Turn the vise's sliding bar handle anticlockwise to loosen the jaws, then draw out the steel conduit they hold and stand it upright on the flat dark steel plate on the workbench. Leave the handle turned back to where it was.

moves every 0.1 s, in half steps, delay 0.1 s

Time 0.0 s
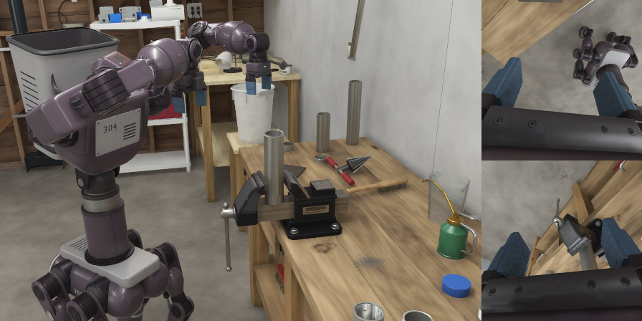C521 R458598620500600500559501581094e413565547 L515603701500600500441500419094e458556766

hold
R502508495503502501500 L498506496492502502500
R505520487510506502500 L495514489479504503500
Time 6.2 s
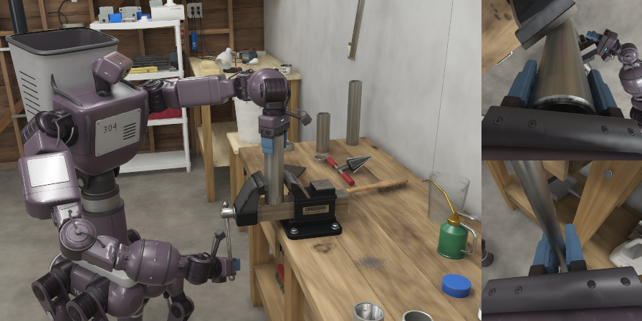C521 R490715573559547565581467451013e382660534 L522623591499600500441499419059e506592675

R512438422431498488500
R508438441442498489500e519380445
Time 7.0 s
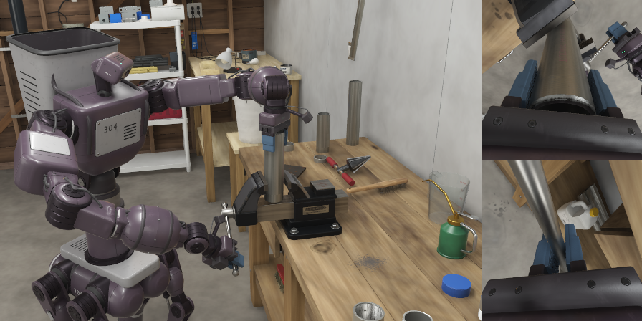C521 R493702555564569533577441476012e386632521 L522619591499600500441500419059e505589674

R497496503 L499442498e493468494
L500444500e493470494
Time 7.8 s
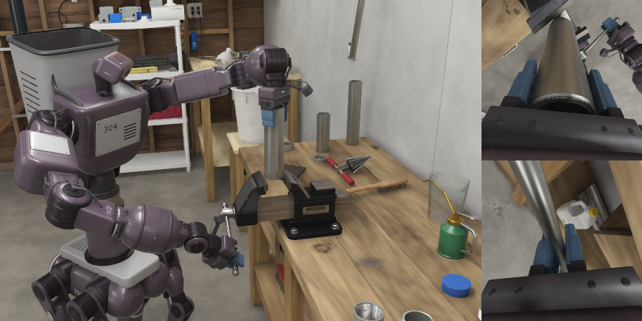C521 R493702555564569533577440476012e386632521 L522600591500600500441500419060e502577671

L498444514e491466504
L495448546e498460543
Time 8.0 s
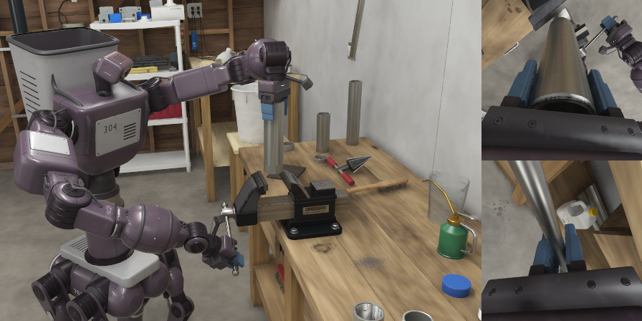C521 R493702555564569533577440476012e386632521 L522595591500600500441500419059e501574672

L495456584e506464585
L503482613e514486612
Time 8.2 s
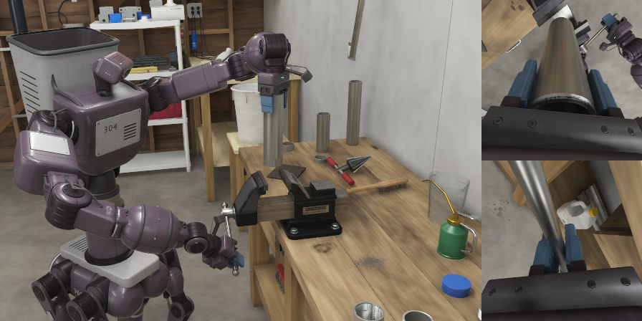C521 R493702555564569533577440476012e386632521 L522590597500600500441500419059e502570681

R498498505 L517508622e516506620
R498498505502498499500 L524522625e510518623
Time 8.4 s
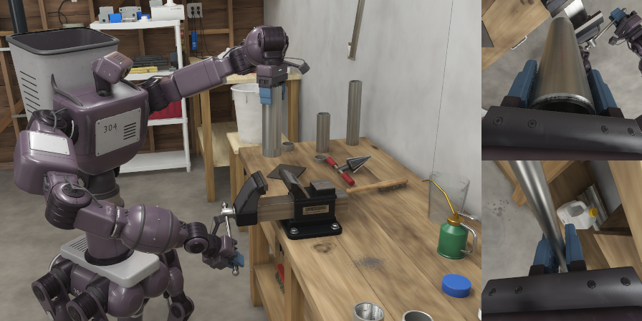C521 R493702555564569533577440476012e386633521 L523590610500600499441500419059e504571694

L525522627e500516621
L524522628e491514619
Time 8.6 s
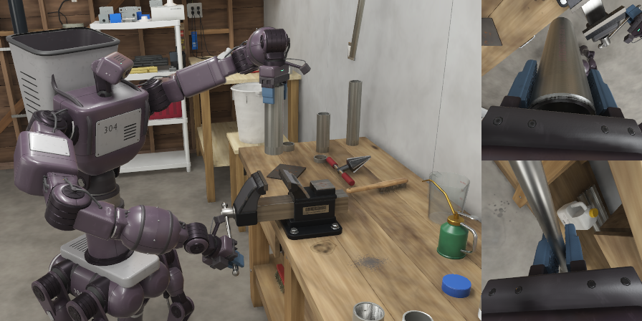C521 R493702555564569534577441476012e386633521 L526593623500600499441500419059e504573707

L525526627e484514613
L526526624e475510608
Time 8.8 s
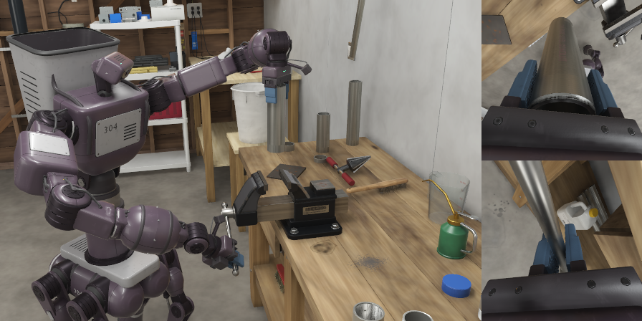C521 R493702555564569534577441476012e386633521 L529596637500600499441500419059e502574719

L526526624
L524522625
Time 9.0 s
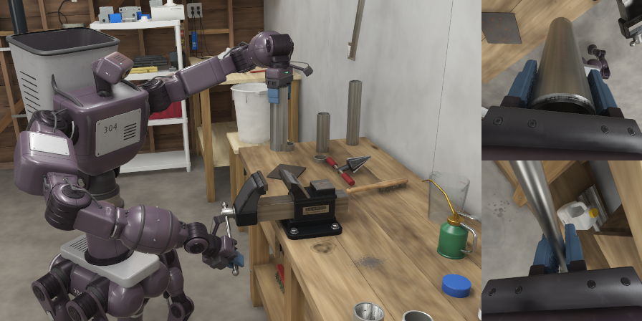C521 R493702555564569534577441476012e386633521 L532600650500600499441500419059e499576731

L524524625
L525526623
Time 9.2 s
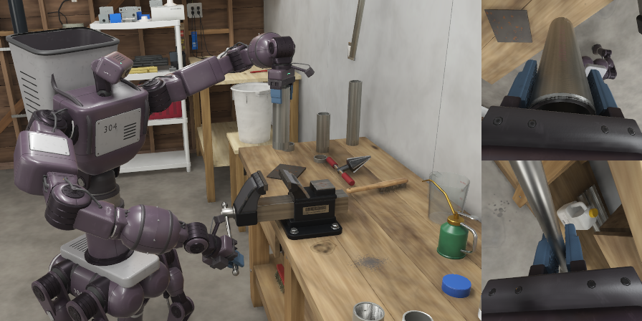C521 R493702555564569534577441476012e386633522 L535604663500600499441500419059e495577741

L525530621
L524538619
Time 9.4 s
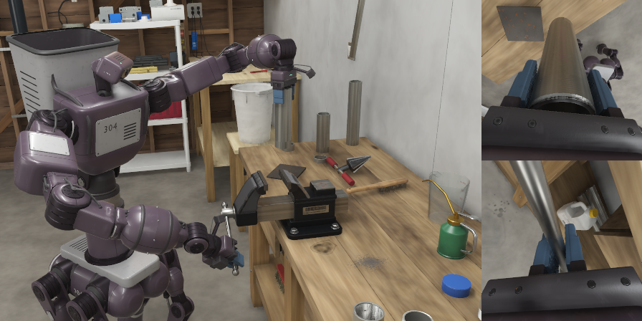C521 R493702555564569534577441476012e386633522 L538608677500600499441500419059e490578750

L521548613
L518564602
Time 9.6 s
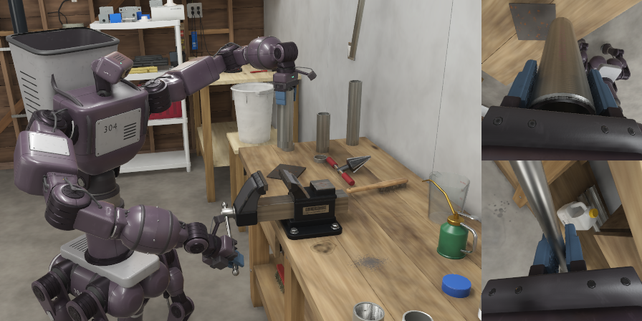C521 R493702555564569534577441476012e386633522 L541613689500600499441499419059e484578757

L516576587
L511584561
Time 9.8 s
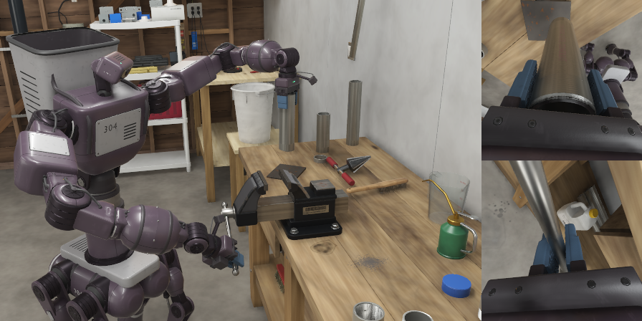C521 R493702555564569534577441476012e386633522 L543622700500600499441500419059e480578762

L505580535
R498498501 L500562513
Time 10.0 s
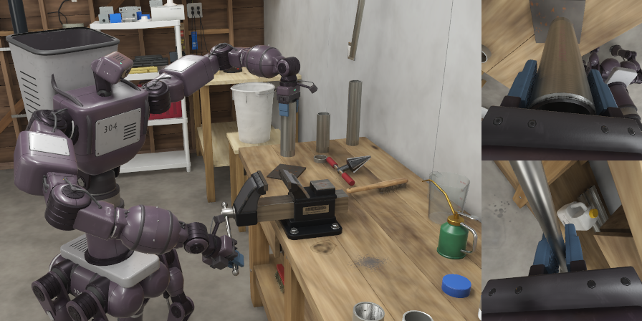C521 R493702555564569534577441476012e386633521 L544632706500600499441500419059e479579763

L498540505
L496516502
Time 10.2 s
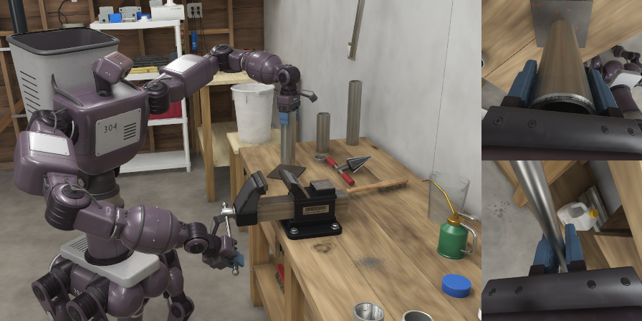C521 R493702555564569534577441476012e386633521 L545639707500600499441500419059e480580763

hold
hold
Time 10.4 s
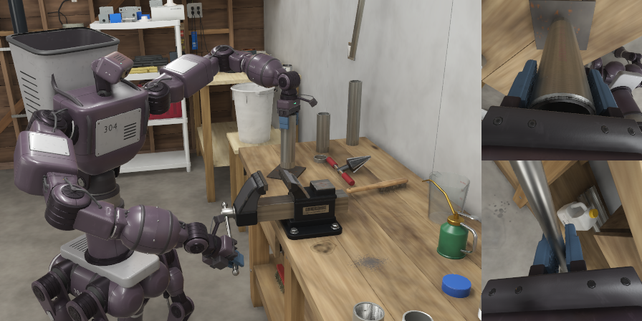C521 R493702555564569534577441476012e386633521 L544641707500600500441500419059e480580763

hold
hold
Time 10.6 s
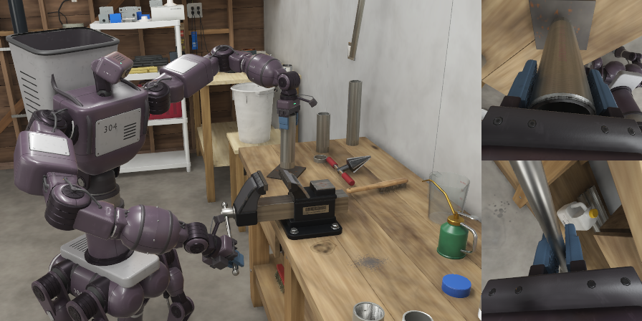C521 R493702555564569534577441476012e386633522 L544641707500600500441500419059e480580763

hold
L497490499
hold
L497490499
L497490499
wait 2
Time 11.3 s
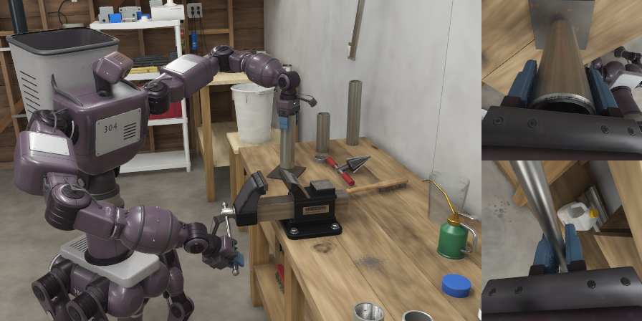C521 R493702555564569534577441476012e386633522 L544640706500600500441500419059e480580763

L498506501
L498520501
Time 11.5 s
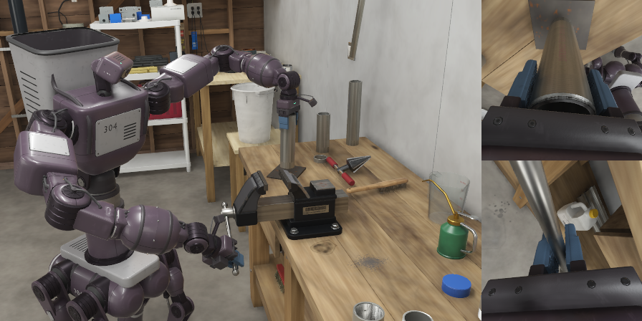C521 R493702555564569534577441476012e386633522 L544641706500600500441500419059e480580763

L498522501
L497512499
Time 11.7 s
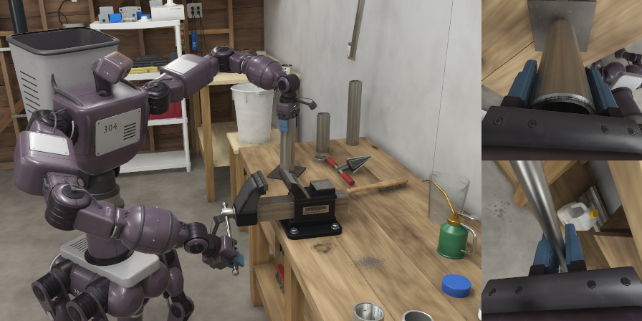C521 R493702555564569534577441476012e386633521 L544645707500600500441500419059e480581763

L497508499
L497506499
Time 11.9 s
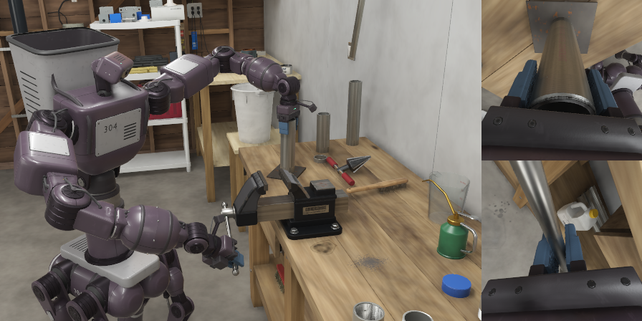C521 R493702555564569534577441476012e386633522 L544646706500600500441500419059e481581762

L498502501
hold
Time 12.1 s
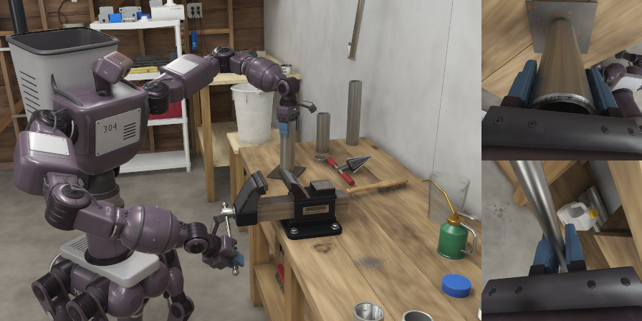C521 R493702555564569534577441476012e386633522 L544646706500600500441500419059e481581762

hold
hold
R496516515514498502500 L500506500501500502534
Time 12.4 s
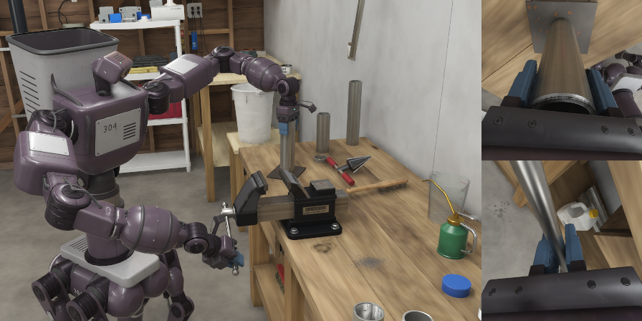C521 R493702555564569534577441476012e386633522 L544647706500600500441500419059e481581762

R494534531531498506500 L500504500
R491548553550500508500
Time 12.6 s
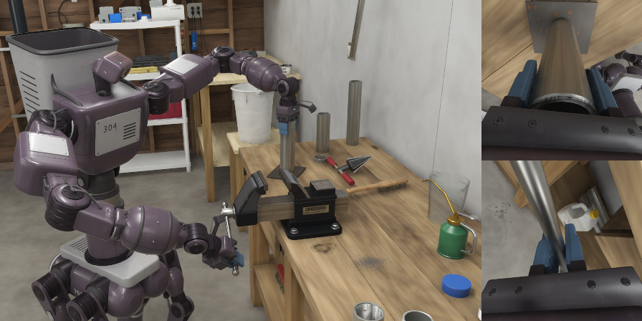C521 R492704557563567540578444472012e384641524 L544646706500600500441500419059e481581762

R489554567559500508500
R487550583566502509500
